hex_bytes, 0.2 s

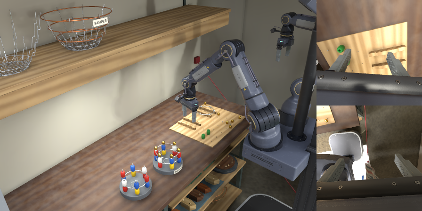R 722 615 1658, 0 100 0, 73 0 69, 110. L 141 873 1424, 0 100 -1, -52 1 85, 78. Base. Camera 993, -2 48 87, 100 4 0

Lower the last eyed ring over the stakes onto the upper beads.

7FF8048018008008000005E39248547FF7FD7534B1800800800
